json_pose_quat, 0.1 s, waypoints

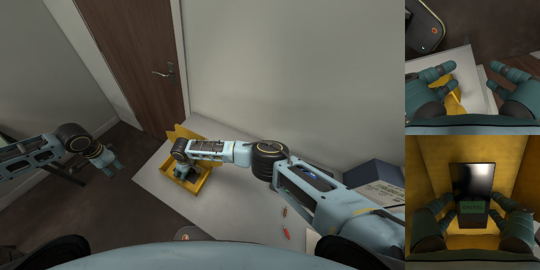R 409 84 788, 0 0 -100, -85 53 0, 65, tips 18 -40 131, 19 40 131, -19 40 131, -19 -40 131. L 375 365 924, 8 0 -100, 70 71 5, 49, tips 19 33 116, 19 -32 116, -19 -33 116, -19 33 116. Base. Head 0 52. Camera 129 3 1453, 61 0 -79, 0 -100 0
{"right": {"position": [0.409, 0.084, 0.788], "rotation": [0.000, 0.485, -0.874, 0.001], "gripper": 0.065, "thumb": [0.018, -0.040, 0.131], "index": [0.019, 0.040, 0.131], "middle": [-0.019, 0.040, 0.131], "ring": [-0.019, -0.040, 0.131]}, "left": {"position": [0.375, 0.365, 0.924], "rotation": [0.037, 0.379, 0.925, 0.012], "gripper": 0.049, "thumb": [0.019, 0.033, 0.116], "index": [0.019, -0.032, 0.116], "middle": [-0.019, -0.033, 0.116], "ring": [-0.019, 0.033, 0.116]}, "base": [0.000, 0.000, 0.000], "head": [0.001, 0.906]}

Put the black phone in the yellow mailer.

{"right": {"position": [0.409, 0.084, 0.838], "rotation": [-0.001, 0.489, -0.872, 0.001], "gripper": 0.075, "thumb": [0.018, -0.046, 0.131], "index": [0.019, 0.046, 0.131], "middle": [-0.019, 0.046, 0.131], "ring": [-0.019, -0.046, 0.131]}, "left": {"position": [0.375, 0.364, 0.925], "rotation": [0.036, 0.379, 0.925, 0.014], "thumb": [0.019, 0.034, 0.116], "index": [0.019, -0.033, 0.116], "middle": [-0.019, -0.034, 0.116], "ring": [-0.019, 0.034, 0.116]}, "head": [0.017, 0.906]}
